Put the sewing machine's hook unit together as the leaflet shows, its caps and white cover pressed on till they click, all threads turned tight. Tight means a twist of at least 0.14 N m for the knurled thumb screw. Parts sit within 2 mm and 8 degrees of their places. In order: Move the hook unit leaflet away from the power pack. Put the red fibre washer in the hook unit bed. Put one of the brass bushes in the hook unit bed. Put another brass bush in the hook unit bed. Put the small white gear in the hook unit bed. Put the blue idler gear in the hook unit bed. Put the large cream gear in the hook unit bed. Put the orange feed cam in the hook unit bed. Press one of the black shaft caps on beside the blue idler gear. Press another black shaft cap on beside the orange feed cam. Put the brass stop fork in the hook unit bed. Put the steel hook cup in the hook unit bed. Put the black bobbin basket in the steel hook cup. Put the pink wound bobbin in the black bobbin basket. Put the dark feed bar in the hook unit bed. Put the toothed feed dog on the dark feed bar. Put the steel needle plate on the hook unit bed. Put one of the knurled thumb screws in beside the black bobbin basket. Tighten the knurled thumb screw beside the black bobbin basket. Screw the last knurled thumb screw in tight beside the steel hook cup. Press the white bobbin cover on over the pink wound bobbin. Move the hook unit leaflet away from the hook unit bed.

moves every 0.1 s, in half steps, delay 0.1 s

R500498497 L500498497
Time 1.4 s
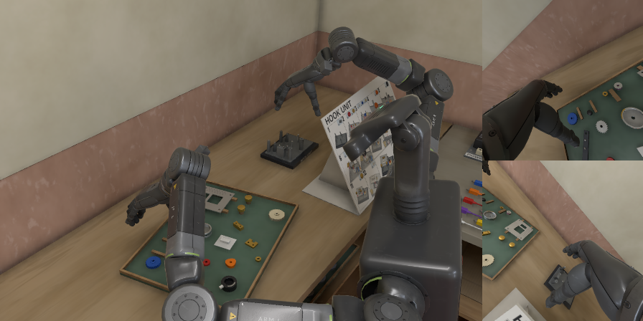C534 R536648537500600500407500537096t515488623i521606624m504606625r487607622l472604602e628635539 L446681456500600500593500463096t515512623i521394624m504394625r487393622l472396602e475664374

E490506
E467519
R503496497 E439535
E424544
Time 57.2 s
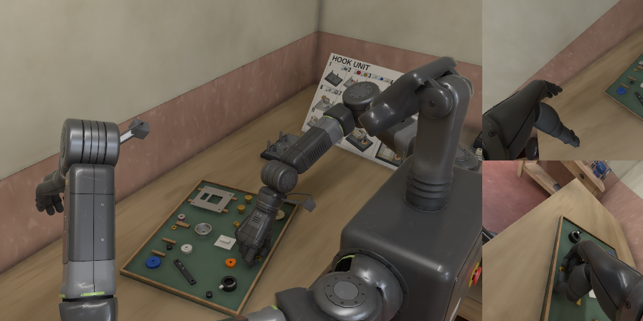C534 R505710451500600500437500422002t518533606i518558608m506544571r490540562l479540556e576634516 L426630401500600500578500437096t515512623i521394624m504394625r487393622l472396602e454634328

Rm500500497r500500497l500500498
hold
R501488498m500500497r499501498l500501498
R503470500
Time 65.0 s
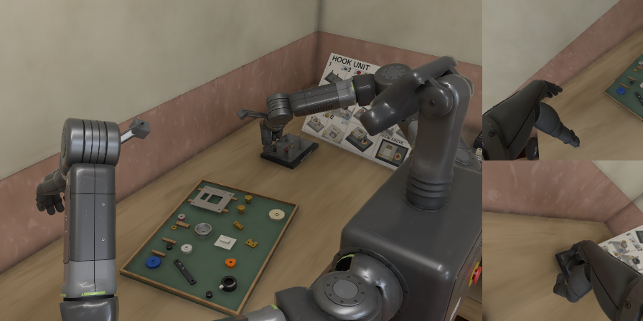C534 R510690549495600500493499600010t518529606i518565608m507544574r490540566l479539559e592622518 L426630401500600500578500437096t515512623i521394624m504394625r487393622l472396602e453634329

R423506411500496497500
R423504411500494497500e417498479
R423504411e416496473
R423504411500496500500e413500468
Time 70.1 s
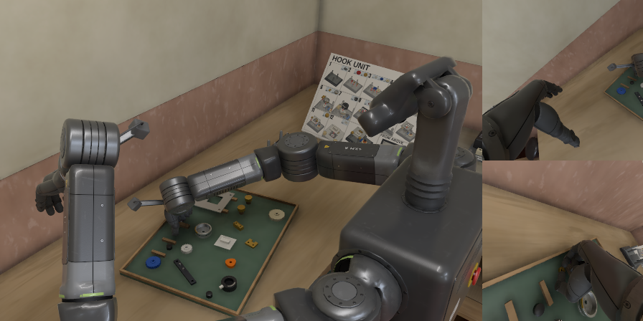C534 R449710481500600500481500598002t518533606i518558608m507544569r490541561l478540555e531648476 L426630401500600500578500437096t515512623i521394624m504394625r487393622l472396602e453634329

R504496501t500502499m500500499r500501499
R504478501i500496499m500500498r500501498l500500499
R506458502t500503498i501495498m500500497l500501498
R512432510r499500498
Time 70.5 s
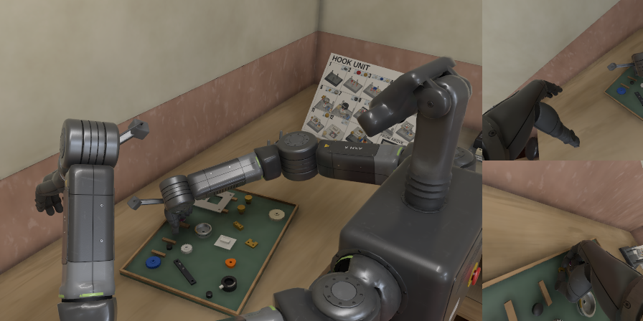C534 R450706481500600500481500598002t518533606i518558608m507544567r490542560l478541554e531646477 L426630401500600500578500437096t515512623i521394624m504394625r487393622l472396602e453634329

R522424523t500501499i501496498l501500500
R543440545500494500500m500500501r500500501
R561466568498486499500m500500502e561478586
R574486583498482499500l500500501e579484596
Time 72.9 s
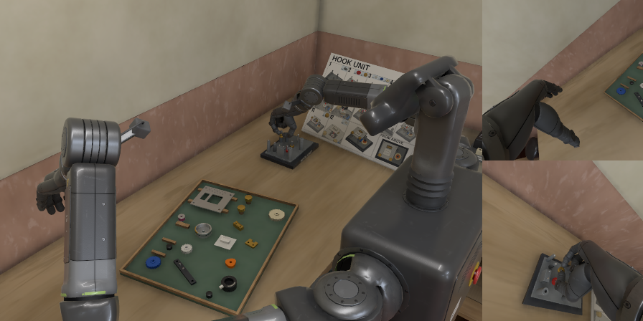C534 R532689575500600500428500570002t518533606i519558608m507544566r490542559l478541553e617637518 L426630402500600500578500437096t515512623i521394624m504394625r487393622l472396602e453634329

R569496577500484500500r500501499
R558510562500488500500
R543528543503492500500
R524538522503496500500e492510504
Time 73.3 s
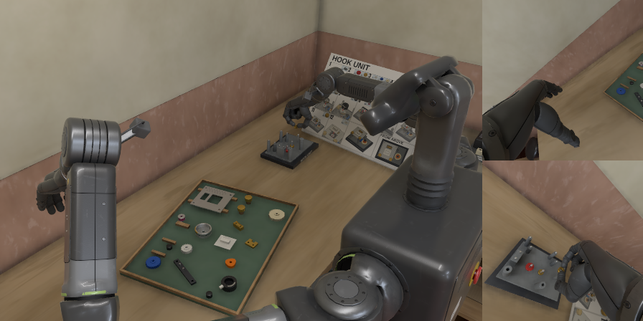C534 R544691588500600500423500564002t518533606i519557609m507545565r490543558l478541552e617639518 L426630402500600500578500437096t515512623i521394624m504394625r487393622l472396602e453634329

R511538509
R502524501t500502499i500497498
Rm500499501r500499501l501500501
Rm500499502r500499502l501500502
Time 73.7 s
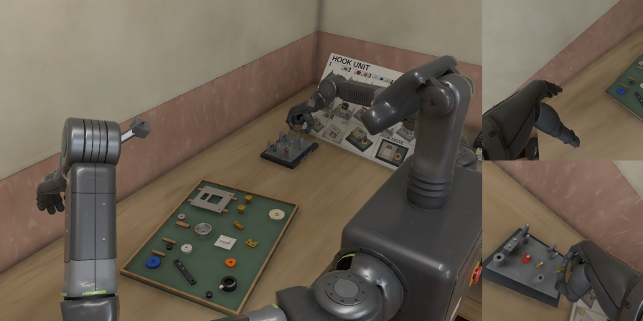C534 R545697590500600500422500563002t518533607i519558608m507544566r490542558l478541552e616640518 L426630402500600500578500437096t515512623i521394624m504394625r487393622l472396602e453634329

R501494496500500500500
hold
R501496498
hold
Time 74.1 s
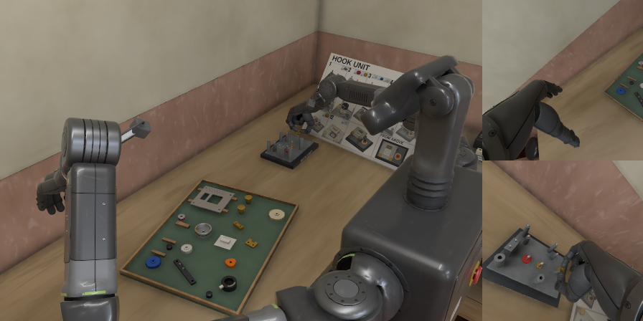C534 R545697590500600500422500563002t518533607i519558608m507544567r490542560l479541554e617640518 L426630402500600500578500437096t515512623i521394624m504394625r487393622l472396602e453634329

hold
R501498498490500510500
R502498501482500519500
R503500503477500522500
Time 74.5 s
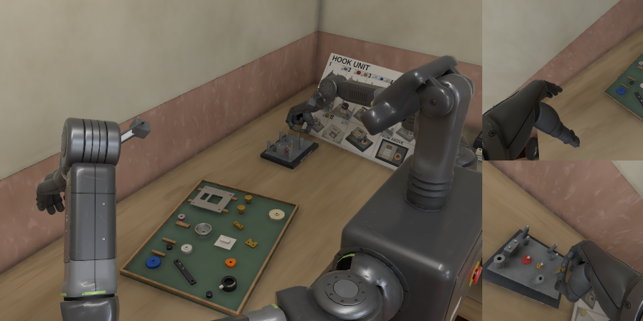C534 R545697590494600494422499563002t518533607i519558608m507544567r490542560l479541554e616641519 L426630402500600500578500437096t515512623i521394624m504394625r487393622l472396602e453634329

R503500500478500521500
R501500498486500514500
hold
hold
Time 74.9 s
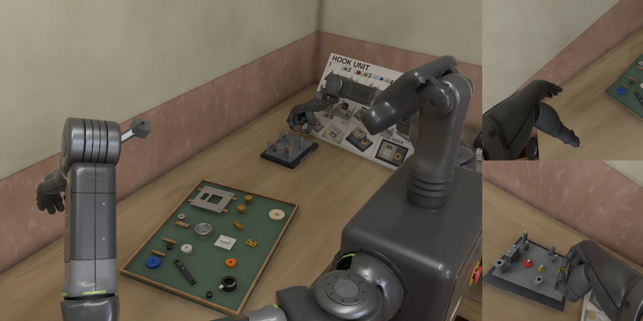C534 R544697590484597484423498563002t518533607i519558608m507544567r490542560l479541554e613644519 L426630402500600500578500437096t515512623i521394624m504394625r487393622l472396602e453634329

hold
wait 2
R498496496
hold
hold
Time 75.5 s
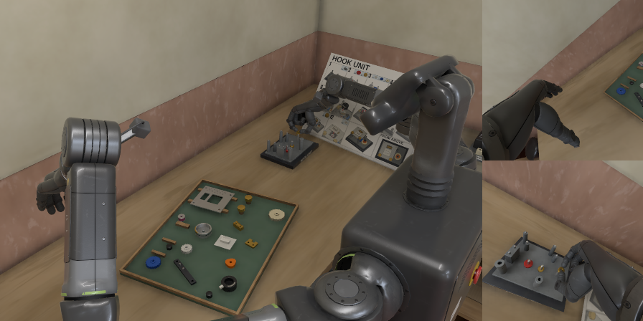C534 R544697589484597484423498563002t518533607i519558608m507544567r490542560l479541554e613643519 L426630402500600500578500437096t515512623i521394624m504394625r487393622l472396602e453634329

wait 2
R501502498
R500508497
R500510497
R500510497
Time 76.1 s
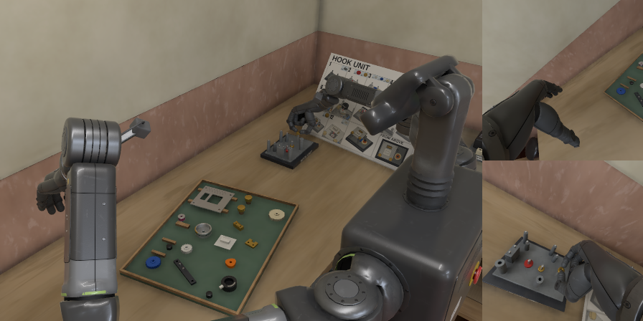C534 R544698590484597484423498563002t518533607i519558608m507544567r490542560l479541554e613644519 L426630402500600500578500437096t515512623i521394624m504394625r487393622l472396602e453634329

R500512497
R500510497
R500510497
R500510497
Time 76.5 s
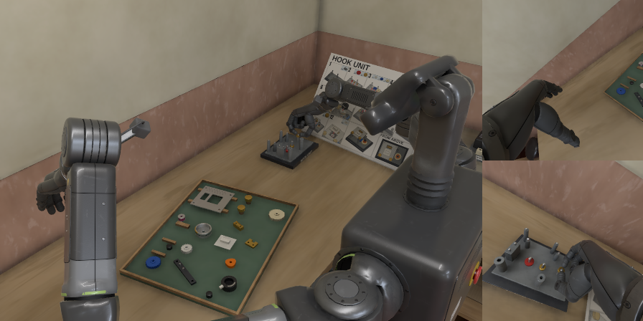C534 R544701589484597484423498563002t518533607i519558608m507544567r490542560l479541554e613645518 L426630402500600500578500437096t515512623i521394624m504394625r487393622l472396602e453634329

R500510497
R501508498
R501510498
R500510497
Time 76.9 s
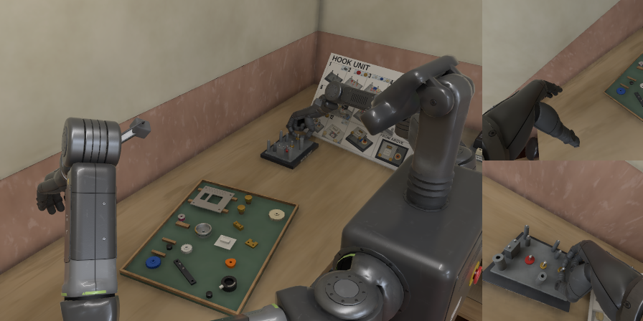C534 R544703589484597484423498563002t518533607i519558608m507544567r490542560l479541554e612646518 L426630402500600500578500437096t515512623i521394624m504394625r487393622l472396602e453634329

R500510497
R500508497
hold
Rt499501499i500498499m500500501r500500501
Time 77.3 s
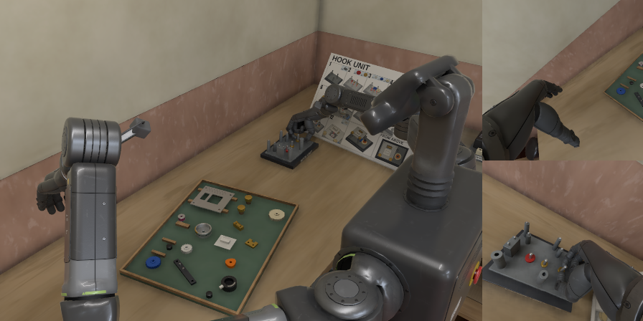C534 R544706589484597484423498563002t518533607i519558608m507544567r490542560l479541554e612647518 L426630402500600500578500437096t515512623i521394624m504394625r487393622l472396602e453634329

Rt500501500i500499500m500500501r500500501
Rt500499500i500501500m500500499r500500499
R501498498t500498500i500502500m500500499r500500499
Ri500503500
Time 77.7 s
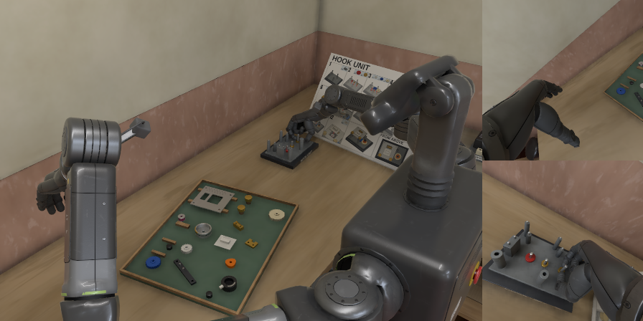C534 R544706589484597484423498563003t517533607i518558608m507544567r490542560l479541554e612647518 L426630402500600500578500437096t515512623i521394624m504394625r487393622l472396602e453634329

Ri499503500m500500503r500500502l500500502
Rt500501500m500500505r500500503
Rm500500505r499500503
Rm500500502l500500502
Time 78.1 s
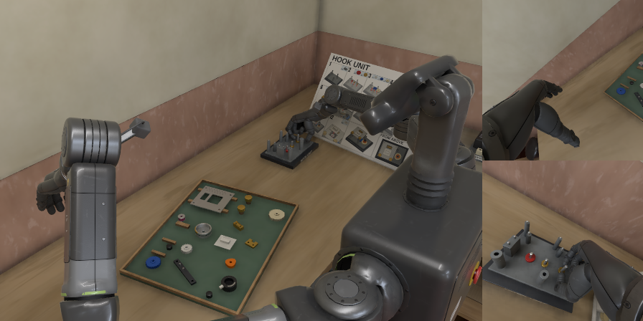C534 R544706589484597484423498563005t517532607i518561608m507543571r490542562l479541556e612647518 L426630402500600500578500437096t515512623i521394624m504394625r487393622l472396602e453634329

Rm499500502r500500502
Rm499500502r500500502
Rl500499501
R501486498r500499501
R500468497r500499501
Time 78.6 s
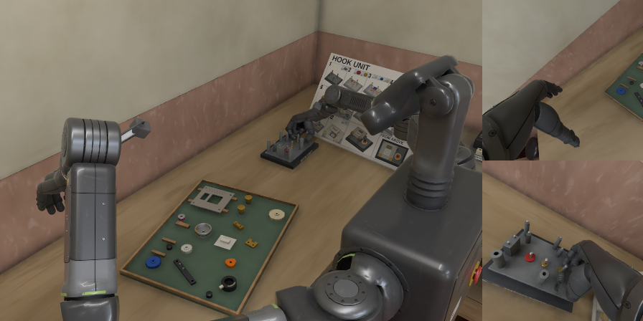C534 R544706589484597484423498563005t518532607i518562608m506543574r490541565l478540558e612647518 L426630402500600500578500437096t515512623i521394624m504394625r487393622l472396602e453634329

R498442496l501500501
R498420493r500499501e516462503
R488418477t500494501i500505499l501500501
R471436450501500498500t499490499i499510499
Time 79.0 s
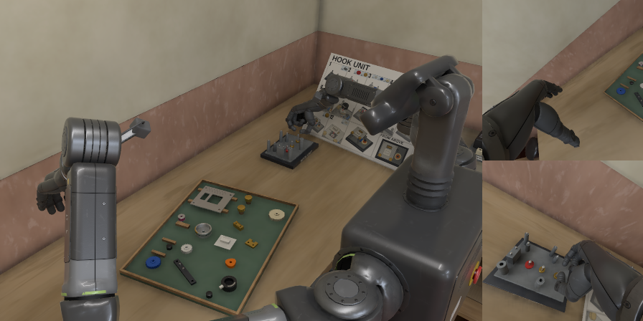C534 R544695589484598484423498563005t518532607i518562608m506543574r490540566l479540559e614643519 L426630402500600500578500437096t515512623i521394624m504394625r487393622l472396602e453634329

R453464425503500497500t499491500
R442486409503500497500t499495499
R437498403503500497500
R434504397503498497500
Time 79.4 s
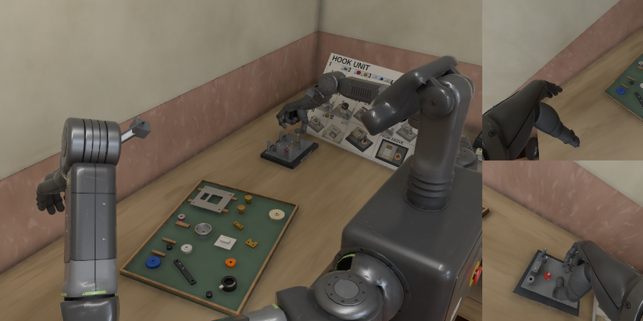C534 R533689572486598486423498563020t516522606i517572607m506543574r490540566l479540559e621639518 L426630402500600500578500437096t515512623i521394624m504394625r487393622l472396602e453634329

R436504399503500497500e496490502
R436504399503500497500e490490502
R436502399503500497500e478492505
R437502400503500497500
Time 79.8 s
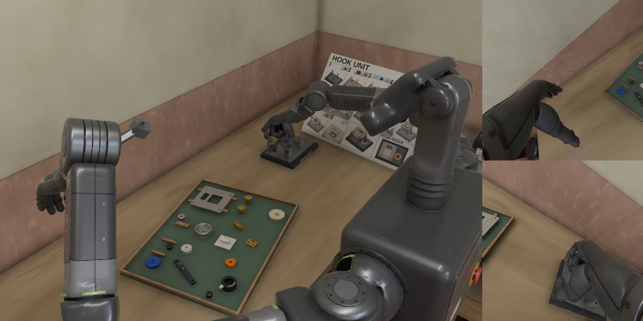C534 R520690553489599489423499563020t516522606i517572607m506543574r490540566l479540559e619637518 L426630402500600500578500437096t515512623i521394624m504394625r487393622l472396602e453634329

R436502399503500497500
R437504400503500497500
R436504401503500497500
R436504401503500497500e434498505
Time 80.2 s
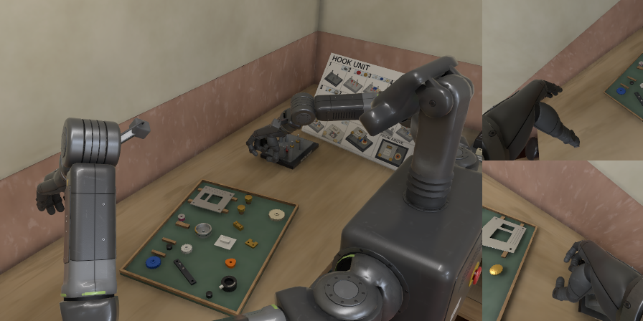C534 R508691534491599491423499563020t516522606i517572607m506543574r490540566l479540559e610638519 L426630402500600500578500437096t515512623i521394624m504394625r487393622l472396602e453634329

R437504400505500497500
R436502399
R437502400503500497500
R437504400503500497500e409502491
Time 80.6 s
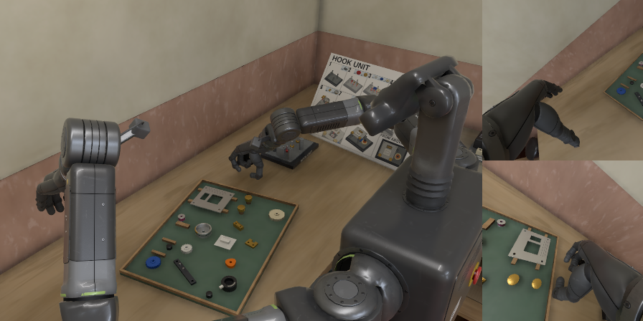C534 R495692515493600493423499563020t516522606i517572607m506543574r490540566l479540559e595638519 L426630401500600500578500437096t515512623i521394624m504394625r487393622l472396602e453634329

R437504400504498495500e400502483
R437504400504498495500e400500478
R437502403503500497500e400502470
R439504401504500498500e398502463
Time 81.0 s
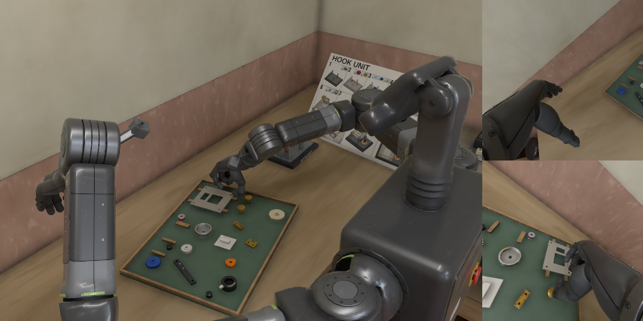C534 R482694495496600495422500563020t516522606i517572607m506543574r490540566l479540559e576638515 L426630401500600500578500437096t515512623i521394624m504394625r487393622l472396602e453634329

R437504403504500498500e397502455
R439504401505500497500
R439504404
R442504404503500497500
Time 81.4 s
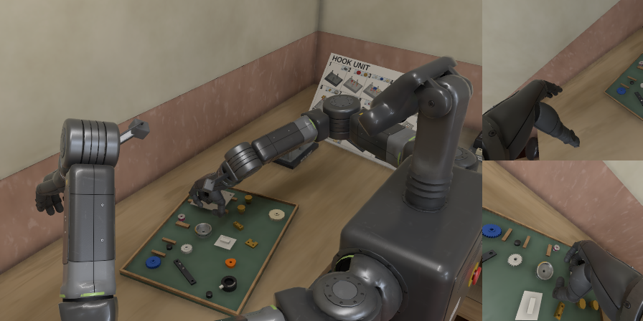C534 R470695476498600498422500563020t516522606i517572607m506543574r490540566l479540559e557639506 L426630401500600500578500437096t515512623i521394624m504394625r487393622l472396602e453634329

R447508413503500497500
R456516428e433506440
R470528452503500500500
R485536475
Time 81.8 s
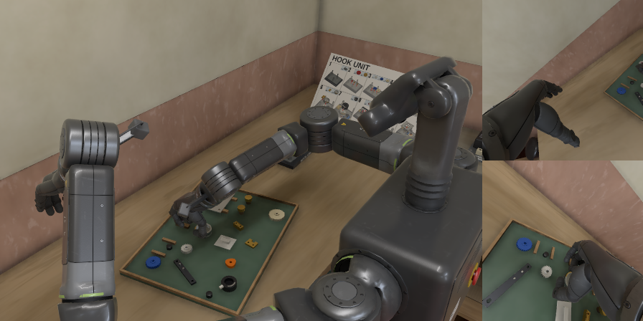C534 R460698462500600500422500563020t516522606i517572607m506543574r490540566l479540559e543641494 L426630401500600500578500437096t515512623i521394624m504394625r487393622l472396602e453634329

R498530490
hold
R503502500
hold
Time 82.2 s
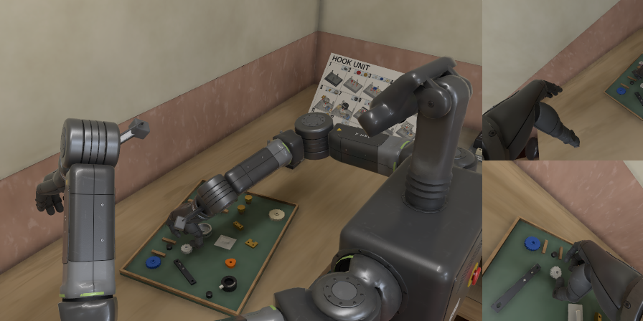C534 R460702460500600500422500563020t516522606i517572607m506543574r490540566l479540559e542643493 L426630401500600500578500437096t515512623i521394624m504394625r487393622l472396602e453634329

hold
hold
hold
R505498504
hold
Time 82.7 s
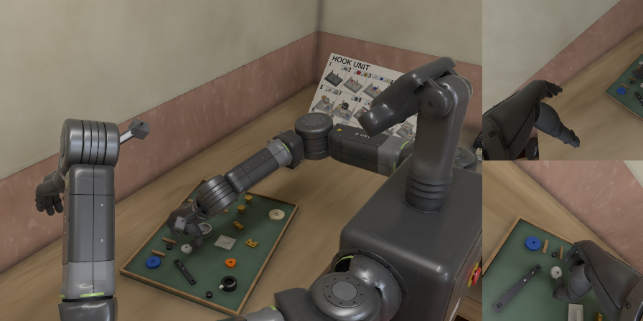C534 R460703460500600500422500563020t516522606i517572607m506543574r490540566l479540559e542644493 L426630401500600500578500437096t515512623i521394624m504394625r487393622l472396602e453634329

hold
hold
R503508500
R503520500
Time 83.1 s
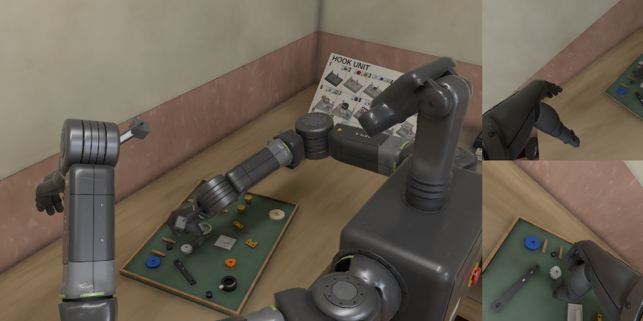C534 R460703461500600500422500563020t516522606i517572607m506543574r490540566l479540559e543644493 L426630401500600500578500437096t515512623i521394624m504394625r487393622l472396602e453634329

R503526500
R503522500
R503518500
R503516500
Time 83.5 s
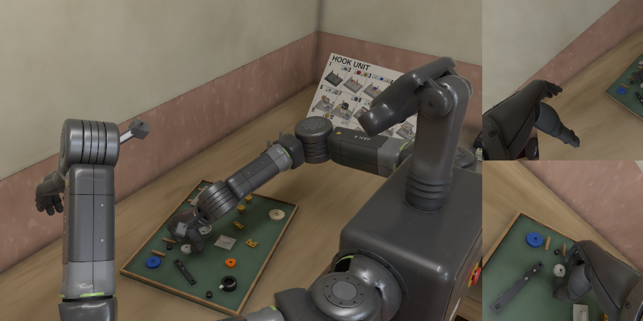C534 R460708461500600500422500563020t516522606i517572607m506543574r490540566l479540559e543647493 L426630401500600500578500437096t515512623i521394624m504394625r487393622l472396602e453634329

R502510501
hold
R502498501500500500500
hold
Rt501505500i501495500
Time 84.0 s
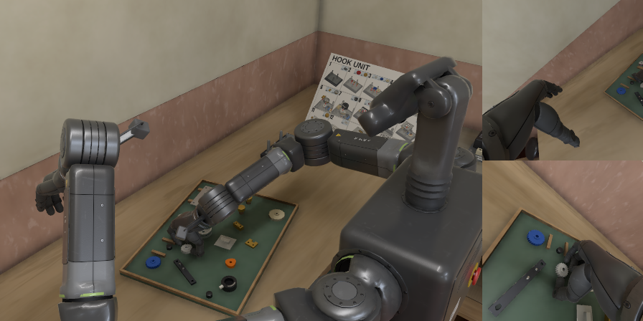C534 R460710461500600500422500563020t516522606i517572607m506543574r490540566l479540559e543648492 L426630401500600500578500437096t515512623i521394624m504394625r487393622l472396602e453634329

R503498500
Ri500495500
Ri500495500
Rt500501500i500495500
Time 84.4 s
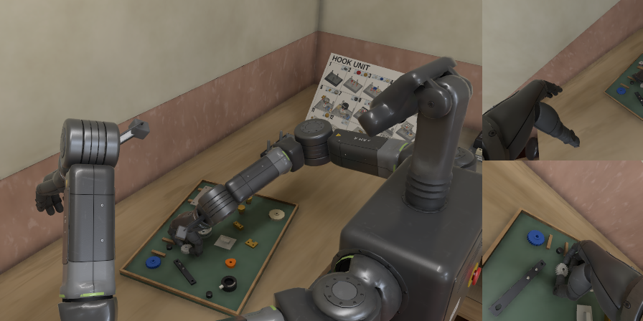C534 R460709461500600500422500563012t517527606i517566608m506543574r490540566l479540559e543648492 L426630401500600500578500437096t515512623i521394624m504394625r487393622l472396602e453634329

Rt500502500i500495500
Rt500499500i500499500
Rt500502499i500497498m500500498r500501498l500500498
Rt500503499m501500497r500500497
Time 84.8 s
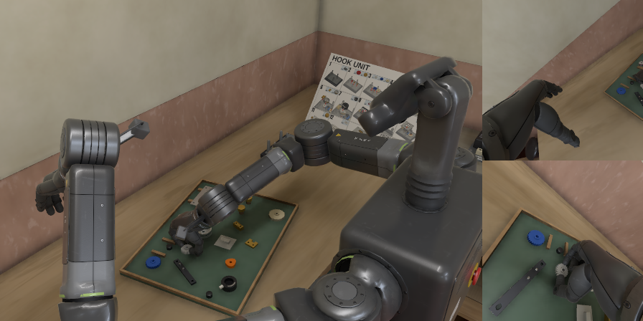C534 R460709461500600500422500563012t517527606i518564608m506543573r490540566l479540559e542648492 L426630401500600500578500437096t515512623i521394624m504394625r487393622l472396602e453634329

Rt501505498i501495498m501500497r500500497l500500497
Rm500500497r500500497
Rm500500497r500500497l501501498
Rm500500497r500500497l501501498
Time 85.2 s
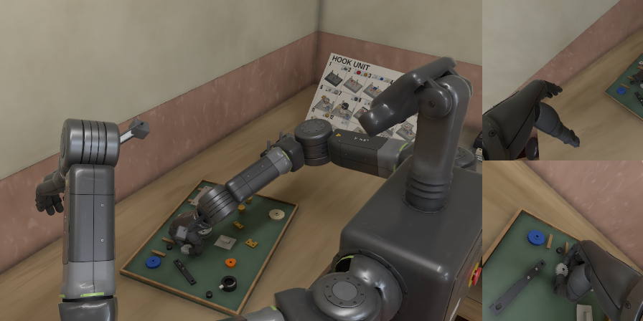C534 R460709461500600500422500563011t518528606i518565608m506543569r490540562l479540556e542648492 L426630401500600500578500437096t515512623i521394624m504394625r487393622l472396602e453634329

R503496500
R503478500m500500497r500501497l500500498
R505456504e501472506
R511432514t499504498m500500497r500501497l500500498e509456518
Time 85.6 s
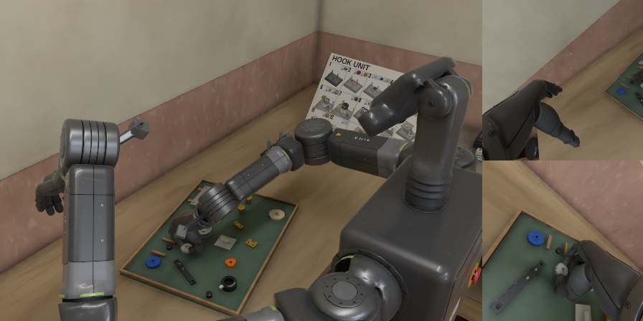C534 R460706461500600500422500563011t518528606i518565608m507543566r490541559l479541553e543646493 L426630401500600500578500437096t515512623i521394624m504394625r487393622l472396602e453634329

R524424530
R542442560
R555468584m500501499r499501499l500501499
R566486600e580490563
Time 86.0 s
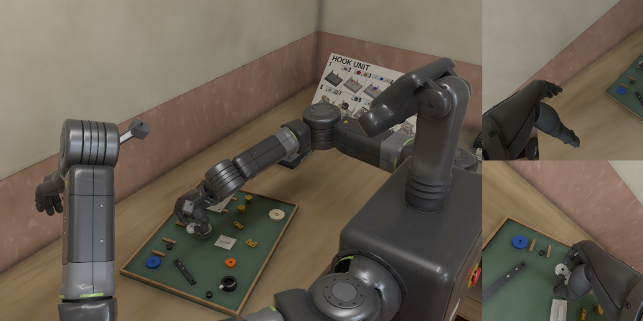C534 R467695471500600500422500563011t517528607i518565608m507544564r490541557l479541552e551639502 L426630401500600500578500437096t515512623i521394624m504394625r487393622l472396602e453634329

R567490601e588488559
R569490602m500501499r500502499e592490555
R568492600e591494546
R570492601e595494541
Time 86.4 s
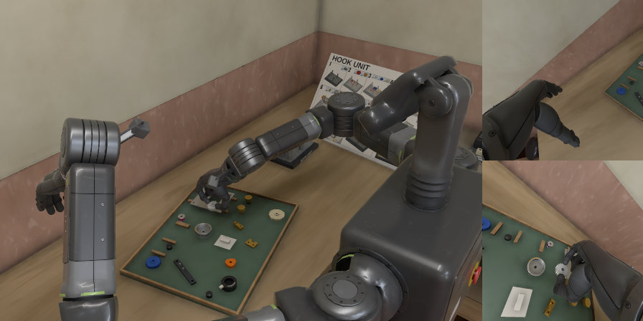C534 R479694491500600500422500563012t517528607i518565608m507545562r490543556l478542551e569638513 L426630401500600500578500437096t515512623i521394624m504394625r487393622l472396602e453634329

R569490602e596492534
R569490602e592494526
R569490602e592494521
R569492602e588494515
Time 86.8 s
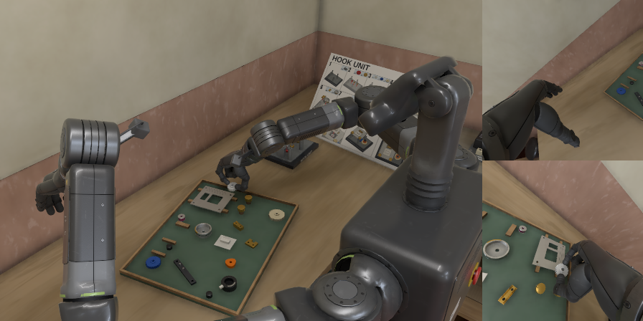C534 R492692511500600500422500563012t517528607i518565608m507545562r490543556l478542551e588636519 L426630401500600500578500437096t515512623i521394624m504394625r487393622l472396602e453634329

R569492602
R569492602
R569490602
R569490602
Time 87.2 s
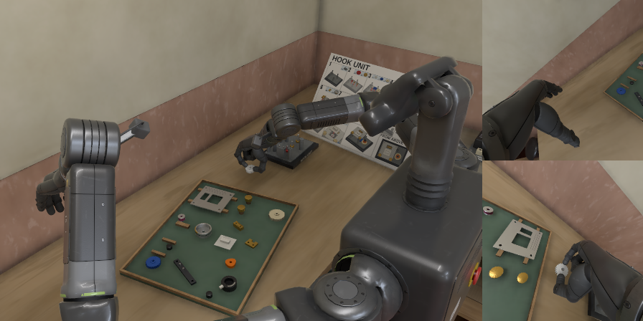C534 R505691531500600500422500563012t517528607i518565608m507545562r490543556l478542551e604636520 L426630401500600500578500437096t515512623i521394624m504394625r487393622l472396602e453634329

R567490601e559494497
R567490601e553492495
R567490601e543494494
R567490601
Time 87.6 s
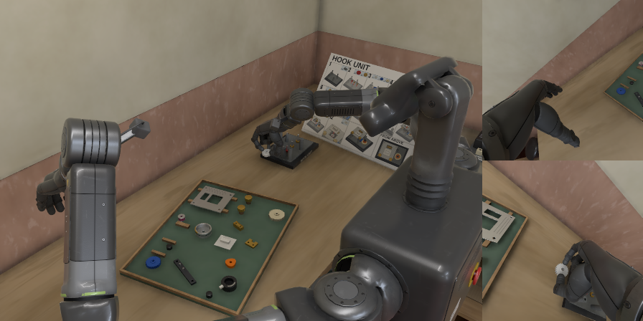C534 R518689551500600500422500563012t517528607i518565608m507545562r490543556l478542551e615635519 L426630402500600500578500437096t515512623i521394624m504394625r487393622l472396602e453634329

R567492598
R565496594
R557500585
R542520563
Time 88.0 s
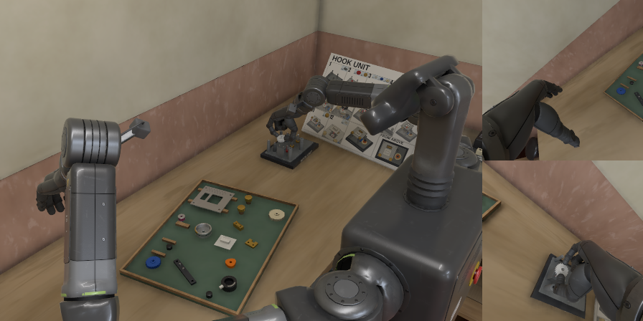C534 R530689569500600500422500563012t517528607i518565608m507545562r490543556l478542551e619636518 L426630402500600500578500437096t515512623i521394624m504394625r487393622l472396602e453634329

R527540540
R515552517
R506546505
R501526498
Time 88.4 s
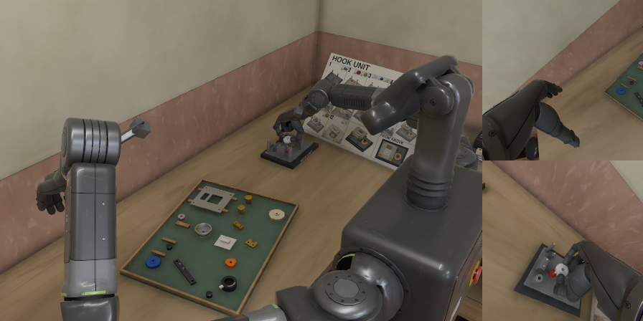C534 R534698575500600500422500563012t517528607i518565608m507545562r490543556l478542551e618639518 L426630402500600500578500437096t515512623i521394624m504394625r487393622l472396602e453634329

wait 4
R501498498
R500498497
hold
hold
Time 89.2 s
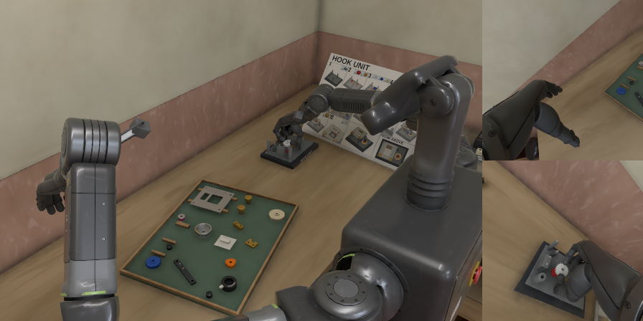C534 R534699575500600500422500563012t517528607i518565608m507545562r490543556l478542551e618639518 L426630402500600500578500437096t515512623i521394624m504394625r487393622l472396602e453634329

R501498498490500510500
R501498498480500518500
R503500500475500521500
R503500500478500521500e500506500
